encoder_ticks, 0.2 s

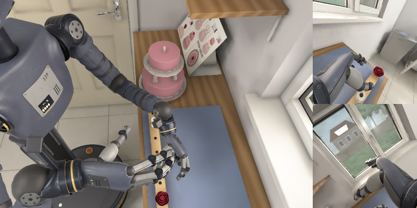R joints 44 39 -10 137 -133 67 -81, 492 -118 539, 37 91 -21, 92 -33 21, 96, tips 15 -12 123, 21 106 124, 4 106 125, -13 107 122, -28 104 102. L joints 21 12 -27 100 43 -59 37, 538 -23 142, -11 -73 -68, -99 14 1, 67, tips 15 -6 124, 24 -87 125, 6 -88 125, -10 -40 65, -21 -39 59. Torso joints 821. Base. Camera 571 -314 980, -17 55 -82, 95 31 2
2546,2493,1930,3608,539,2814,1122,96,15,-12,123,21,106,124,4,106,125,-13,107,122,-28,104,102,2282,2189,1744,3185,2536,1376,2473,67,15,-6,124,24,-87,125,6,-88,125,-10,-40,65,-21,-39,59,821,0,0,2048

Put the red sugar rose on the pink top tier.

2544,2493,1932,3609,541,2814,1121,96,15,-12,123,21,106,124,4,106,125,-13,107,122,-28,104,102,2330,2182,1670,3095,2576,1450,2453,67,15,-6,124,24,-87,125,6,-88,125,-10,-40,66,-21,-39,59,821,0,0,2048
